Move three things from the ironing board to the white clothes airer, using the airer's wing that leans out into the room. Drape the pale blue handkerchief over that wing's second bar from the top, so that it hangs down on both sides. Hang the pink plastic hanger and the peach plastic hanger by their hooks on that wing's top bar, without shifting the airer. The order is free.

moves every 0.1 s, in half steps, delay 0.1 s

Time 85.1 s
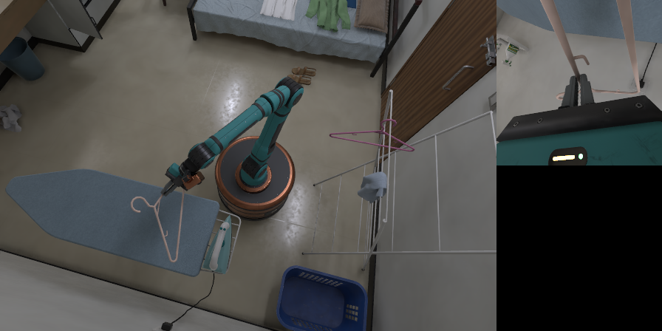C566 R422760332429548448570559460007

R652470465497470527500
R652470465496468525500
R653472463493468525500
R655472465493466525500
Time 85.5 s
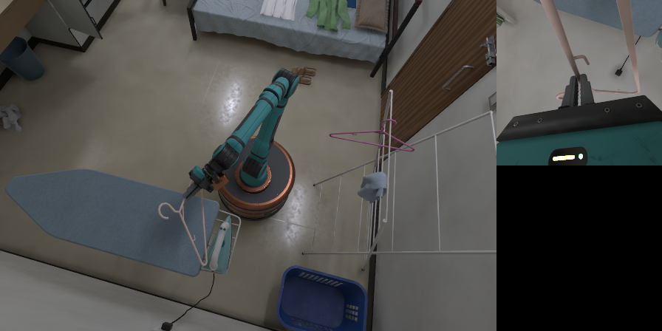C566 R446756326432537437566569470007

R656474466492464527500
R657472468490462525500
R658474472489462524500
R658476475489460524500
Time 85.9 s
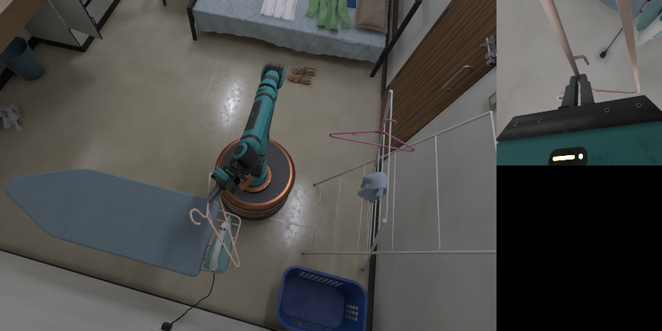C566 R467752321439526425561576477007

R661476481488460522500
R662478485488458522500
R665480491486458521500
R666480495485456519500
